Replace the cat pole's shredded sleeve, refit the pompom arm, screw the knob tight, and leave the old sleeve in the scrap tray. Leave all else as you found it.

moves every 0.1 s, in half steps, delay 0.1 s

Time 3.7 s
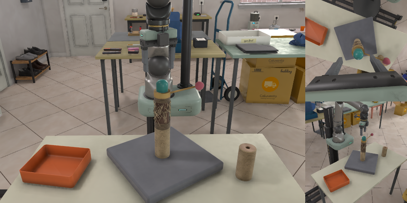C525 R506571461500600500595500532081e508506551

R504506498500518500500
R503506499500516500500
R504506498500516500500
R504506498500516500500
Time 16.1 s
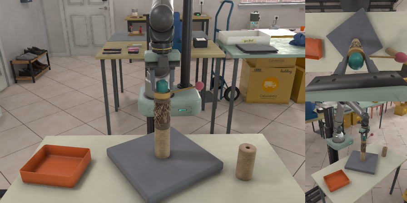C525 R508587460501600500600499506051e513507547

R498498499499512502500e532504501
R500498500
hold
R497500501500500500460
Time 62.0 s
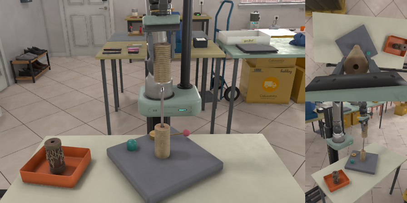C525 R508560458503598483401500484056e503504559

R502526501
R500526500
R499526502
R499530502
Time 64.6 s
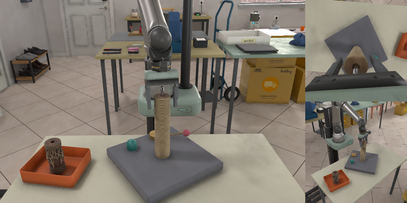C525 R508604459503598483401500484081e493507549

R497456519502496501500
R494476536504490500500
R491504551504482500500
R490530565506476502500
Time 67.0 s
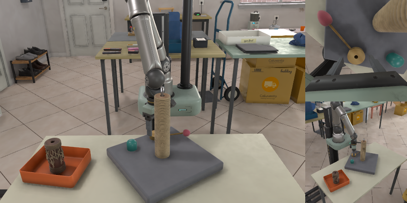C525 R502649491500600500437500423074e483513537

R500528500
R502514501
R500504500
R500500500
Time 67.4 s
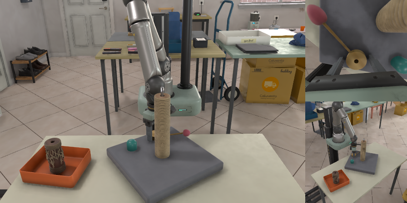C525 R503654492500600500437500423074e483516531

R500500500500500500460
R500500500500500500460
R500500500500500500460
R500500500500500500490
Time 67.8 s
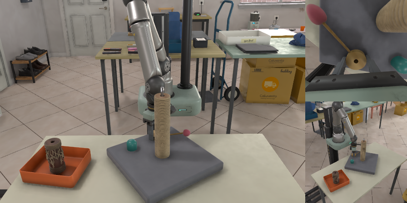C525 R502654492500600500437500423056e483516531

R500496500500500500490
R500484500500500500490
R499468497
R500440496500498500500
R502416494500496500500
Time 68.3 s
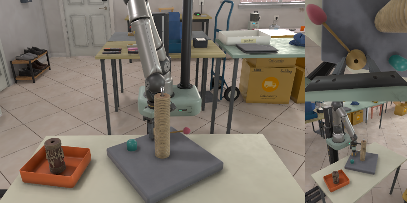C525 R502649491500600500437500422056e484513538

R500402493500496500500
R501396491500494500500
R502396489500494500500
R504396486500494500500
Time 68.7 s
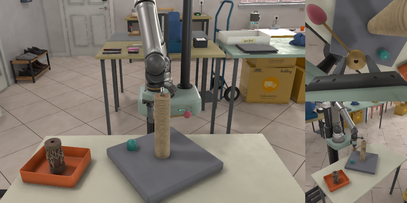C525 R502629490500600500439500420056e492507553

R505396482501494498500
R505398477501494498500
R504400474502492501500
R505400470502492501500
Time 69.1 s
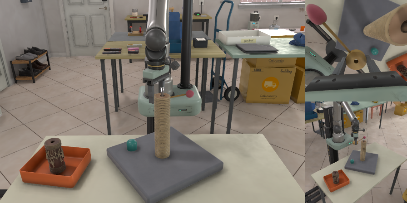C525 R504607486500600500443500418056e510504565

R506402461500494500500
R507408452500494500500
R511418438500492500500
R511432427500492500500e399510438
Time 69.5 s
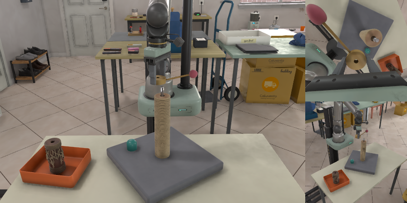C525 R505585478500600500448500415056e511504565

R509462425
R508490434498496499500
R508512458
R503524481500498500500
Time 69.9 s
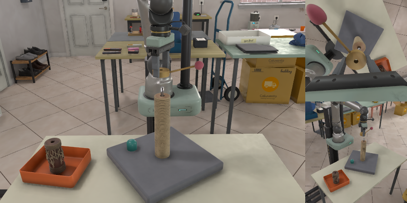C525 R508576462500600500452500412056e491507551

R502518494
hold
hold
hold
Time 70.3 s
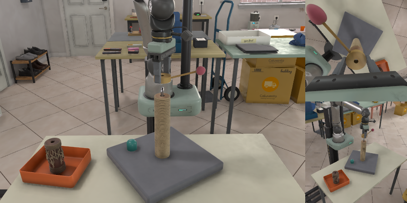C525 R508579460500600500453500412056e488509547

hold
R500510500500500500504
R500520500
R498526499
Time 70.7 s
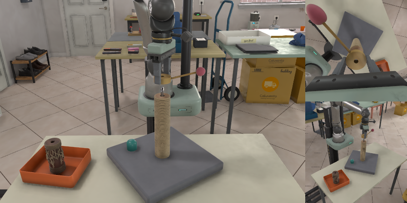C525 R508580460500600500453500412056e488509547

R500528500
R500528500
R500526500
R500526500
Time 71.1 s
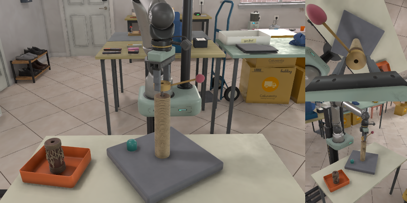C525 R508587460500600500453500412056e487509546

R502526501
R500522500
R498518499
hold
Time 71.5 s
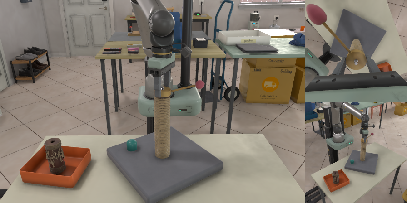C525 R508592460500600500453500412056e486510544

R502502501
R502500501
hold
R500500500500500500525
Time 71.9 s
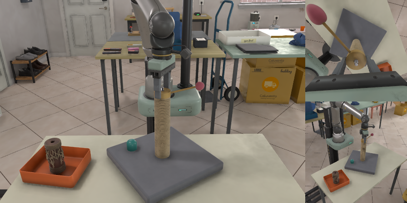C525 R508593460500600500453500412056e486510544

hold
hold
hold
R498498499
R498484499
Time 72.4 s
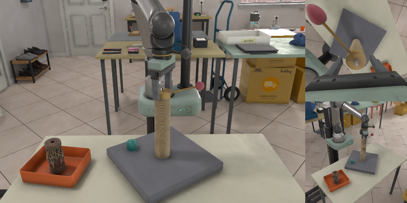C525 R508593460500600500453500412081e486510544

R497470501
R490458505500496500500
R476456508500492500500e502492523
R453480518500482500500e496494528
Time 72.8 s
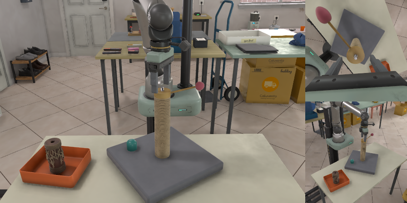C525 R506585461500600500455500411081e487509547

R433512524500474500500
R430542524500468500500
R439566521500464500500
R449582517500464500500
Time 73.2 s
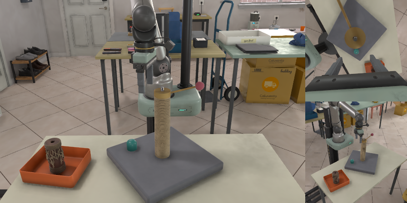C525 R491592466500600500478500402081e484508553

R457592515500464500500
R464598512500464500500e442522480
R469600511499466502500e438528475
R473602509499466502500e442534468
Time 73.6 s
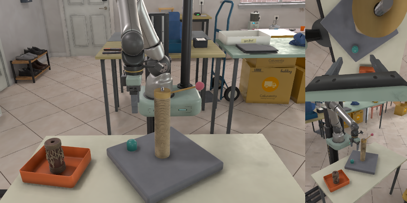C525 R483611469500600500502500400081e475512550

R479602508500466500500
R482600505500470500500
R487594506500472500500
R492570505500480500500
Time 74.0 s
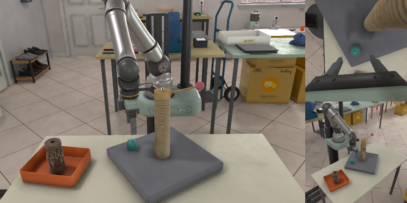C525 R479636470500600501530500404081e460522540

R496542502499488502500
R500518500499494502500
hold
hold
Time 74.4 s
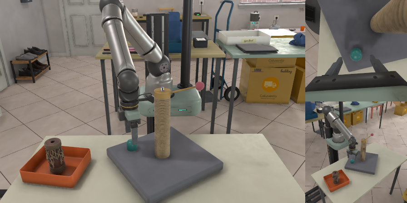C525 R478642471500600500535500406081e459525537

hold
R500510500500500500477
R500524500
R500540500
R500548500
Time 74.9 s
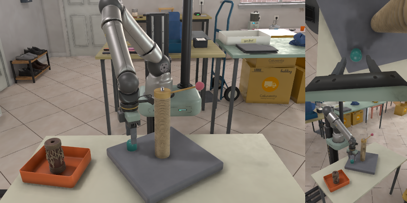C525 R478645471500600500535500406058e458526535

R500542500
R500528500
R499514502
hold
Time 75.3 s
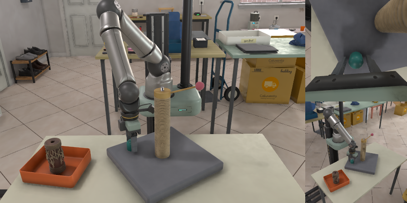C525 R478653471500600500535500406058e456530530

hold
R500498500500500500460
R500500500500500500460
R500500500500500500460
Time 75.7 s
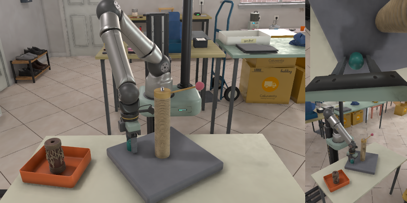C525 R478654471500600500535500406046e456530530

R501500498500500500490
R501498498500500500490
R500484500500500500490
R499466502500498500500
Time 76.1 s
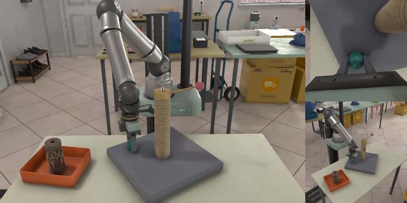C525 R478653471500600500535500406040e457530530

R497440501500486500500e500478540
R497416501500474500500e499472554
R496404502500468500500
R497404501500466500500
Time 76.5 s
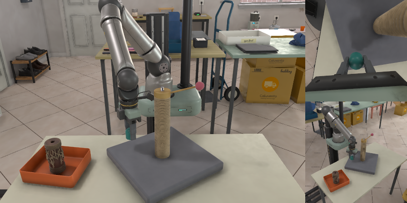C525 R478638471500600500548500412040e457525538

R500406500501464498500
R503406499501464498500
R504410498500464500500
R509412496500464500500
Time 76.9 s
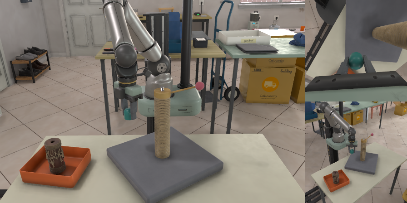C525 R478617471500600500570500428040e460519549

R513414494500464500500e500496522
R516418494500462500500
R520424494500464500500
R527428491502464501500
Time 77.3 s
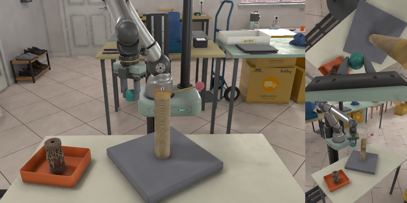C525 R481598470500600499587500451040e461517555

R531432489502464501500
R535438486500464500500
R546444484500464500500
R552450481500464500500
